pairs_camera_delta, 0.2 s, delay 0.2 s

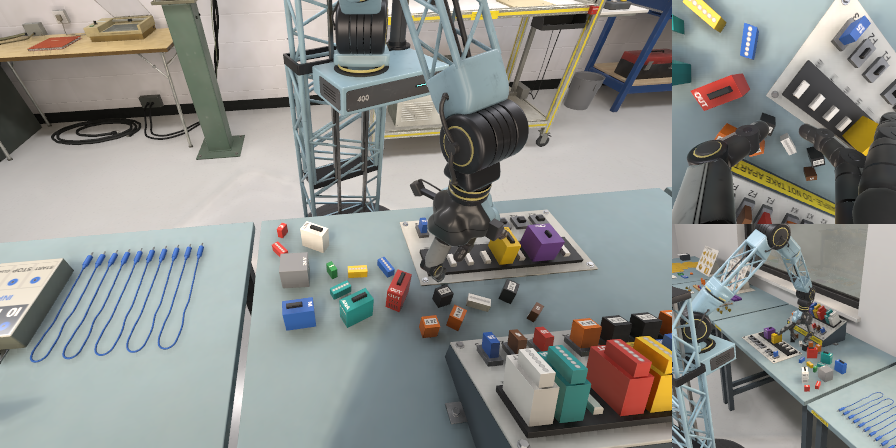R 220 74 646, 9 69 72, 76 -51 40, 40, tips 0 -33 176, 30 123 159, 0 31 178, -30 123 159. Camera 585, -3 -73 -68

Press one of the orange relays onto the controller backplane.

position x=+6 y=+53 z=-51 rotation rx=-1.2 ry=-11.1 rz=-10.0 grip=+1 thumb thumb_x=+0 thumb_y=+0 thumb_z=+0 index index_x=+0 index_y=+3 index_z=-3 middle middle_x=+0 middle_y=+0 middle_z=-1 ring ring_x=+0 ring_y=+2 ring_z=-2
